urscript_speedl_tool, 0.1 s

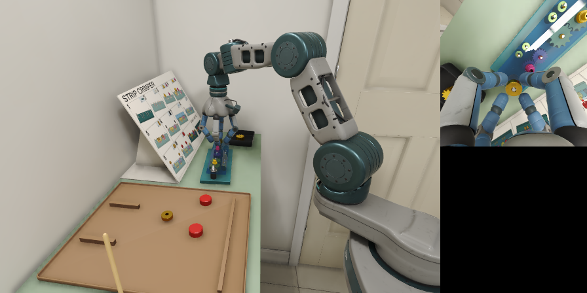R -6 369 825, 0 100 0, -99 0 14, 33, tips 0 -26 157, 26 0 157, 0 26 157, -26 0 157. Base. Camera 1232, 0 44 90, 100 0 0

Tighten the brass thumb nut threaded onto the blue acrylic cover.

speedl(in_tool([0.000, 0.000, 0.000, -0.01, -0.01, -2.12]), a=5)
rq_move(202)
set_thumb([0.000, 0.000, 0.000])
set_index([0.000, 0.000, 0.000])
set_middle([0.000, 0.000, 0.000])
set_ring([0.000, 0.000, 0.000])
set_base([0.000, 0.000, 0.00])
